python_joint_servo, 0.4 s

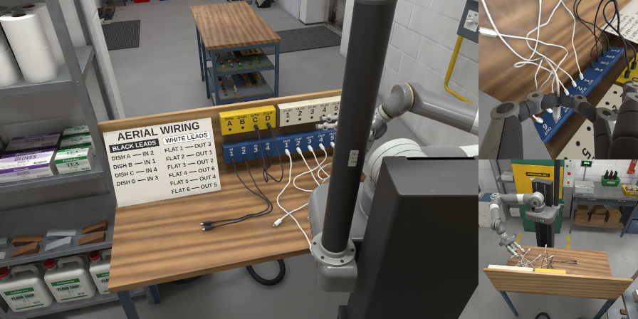R joints 81 93 87 122 -94 64 -53, 548 5 194, 25 55 -80, 25 76 60, 0, tips 0 -14 158, 30 118 163, 0 9 161, -30 115 165. Torso joints 881. Base. Camera -558 301 944, 80 7 -59, 5 -100 -4
arm.servo_j([1.421, 1.617, 1.510, 2.137, -1.642, 1.125, -0.917])
arm.gripper.move(0.000)
arm.move_thumb(0.000, -0.014, 0.158)
arm.move_index(0.030, 0.118, 0.163)
arm.move_middle(0.000, 0.009, 0.161)
arm.move_ring(-0.030, 0.115, 0.165)
torso.move(0.881)
base.move(0.000, 0.000, 0.000)

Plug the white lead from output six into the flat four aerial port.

arm.servo_j([1.218, 1.650, 1.525, 1.753, -1.261, 1.341, -1.649])
arm.move_thumb(0.000, -0.009, 0.156)
arm.move_index(0.030, 0.119, 0.161)
arm.move_middle(0.000, 0.003, 0.158)
arm.move_ring(-0.030, 0.120, 0.162)
torso.move(0.884)
